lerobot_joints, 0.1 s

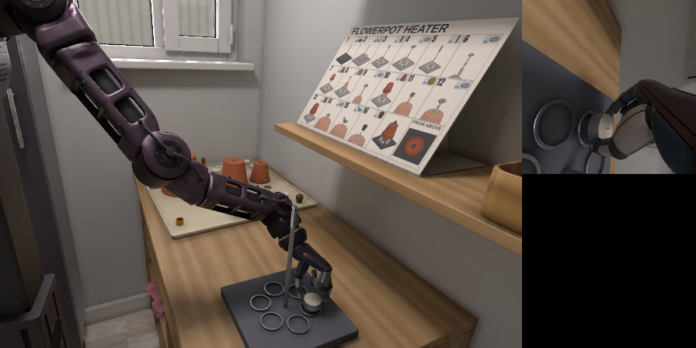R joints -26 27 71 44 -15 -54 47, -153 -612 832, -43 22 -88, -45 -89 0, 21, tips 14 16 105, 13 61 105, 5 38 53, -9 36 47, -18 36 42. Torso joints 851. Base. Camera -616 -311 1319, 87 -32 -37, -33 -94 5
{"j1.pos": -26.0, "j2.pos": 27.1, "j3.pos": 71.4, "j4.pos": 43.9, "j5.pos": -15.0, "j6.pos": -54.0, "j7.pos": 47.5, "grip.pos": 26, "thumb_x.pos": 13.6, "thumb_y.pos": 15.9, "thumb_z.pos": 104.6, "index_x.pos": 13.0, "index_y.pos": 61.0, "index_z.pos": 105.3, "middle_x.pos": 5.2, "middle_y.pos": 37.7, "middle_z.pos": 52.7, "ring_x.pos": -8.7, "ring_y.pos": 36.1, "ring_z.pos": 46.6, "little_x.pos": -18.5, "little_y.pos": 35.5, "little_z.pos": 42.4, "t1.pos": 851.4, "forward.pos": 0.0, "left.pos": 0.0, "turn_left.pos": 0.0}

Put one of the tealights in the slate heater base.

{"j1.pos": -25.1, "j2.pos": 28.1, "j3.pos": 70.8, "j4.pos": 40.4, "j5.pos": -15.9, "j6.pos": -51.9, "j7.pos": 48.8, "grip.pos": 7, "thumb_x.pos": 14.6, "thumb_y.pos": 28.9, "thumb_z.pos": 102.4, "index_x.pos": 13.7, "index_y.pos": 49.3, "index_z.pos": 103.1, "middle_x.pos": 5.2, "middle_y.pos": 37.7, "middle_z.pos": 52.6, "ring_x.pos": -8.8, "ring_y.pos": 36.3, "ring_z.pos": 46.3, "little_x.pos": -18.0, "little_y.pos": 35.1, "little_z.pos": 42.8, "t1.pos": 851.4, "forward.pos": 0.2, "left.pos": 0.0, "turn_left.pos": 0.0}
